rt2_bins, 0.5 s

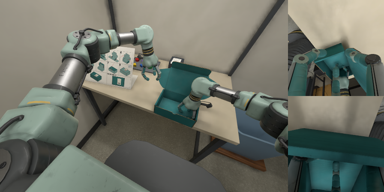R 573 -39 16, 4 2 -100, -91 40 -3, 40, tips 0 -28 146, 26 16 144, -22 13 145. L 625 219 180, 4 -23 -97, 99 14 1, 52, tips 0 34 146, 30 -17 147, -29 -17 146. Base. Camera 95 36 597, 62 29 -73, 42 -91 0

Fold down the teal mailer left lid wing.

0 128 128 128 128 128 128 169 128 127 128 129 128 128 127 129 128 149 132 130 124 135 119 162 128 128 128 128 128 128 128 128 128 128 128 128
